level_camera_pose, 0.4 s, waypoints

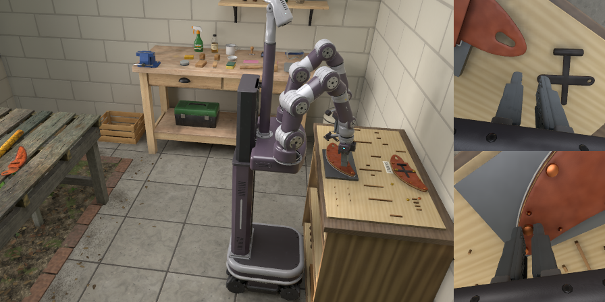R 584 1022 1536, 11 99 -5, 46 0 89, 13. L 621 1008 1827, 0 100 0, -20 0 98, 20. Base. Camera 1097, 0 53 85, 100 -1 0
R646755634511599495546500589013 L655752707500600500480500598020 B500500500

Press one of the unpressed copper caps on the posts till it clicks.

R644756636510599495547499588000 L655752707501600500480500598020
